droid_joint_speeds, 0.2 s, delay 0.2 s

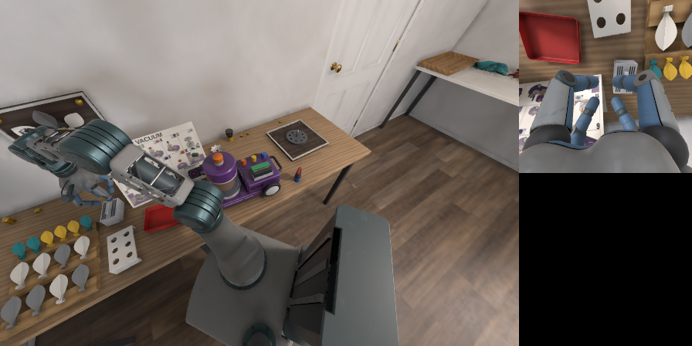R joints 23 -29 39 73 0 69 7, 679 -13 182, -1 0 -100, 100 -1 -1, 39, tips 0 -29 157, 29 0 157, 0 29 157, -29 0 158. Torso joints 580. Base. Head -69 52. Camera -33 93 785, 22 -58 -79, -93 -36 0

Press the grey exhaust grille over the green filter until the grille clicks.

[-0.26, 0.31, 0.54, -0.66, 0.00, 0.12, -0.06, 0.76, 0.000, 0.000, 0.000, 0.000, 0.000, 0.000, 0.000, 0.000, 0.000, 0.000, 0.000, 0.000, 0.000, 0.000, 0.000, 0.00, 0.00, 0.00]
